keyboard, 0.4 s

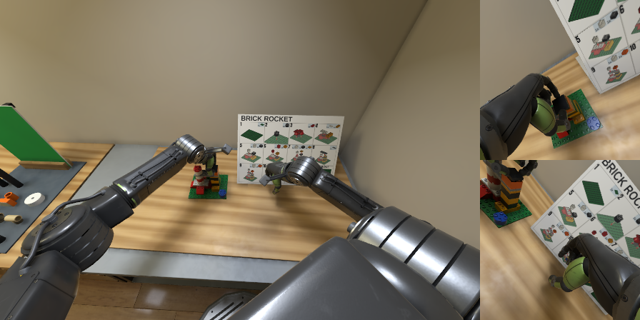R 119 553 402, -2 100 1, -29 -1 96, 28, tips 15 17 124, 15 76 125, 6 44 74, -10 41 66, -22 39 60. L -106 535 464, 10 99 -5, -1 -5 -100, 16, tips 18 -25 107, 18 -67 108, 7 -45 62, -10 -42 56, -22 -42 51. Base. Head -31 46. Camera 663, 0 72 69, 100 0 0

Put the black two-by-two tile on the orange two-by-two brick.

L> d1 r8 s1 i1 j2 z6 thumb 0 2 0 index -1 -3 1 middle 0 2 9 ring 0 1 7 little 0 1 4
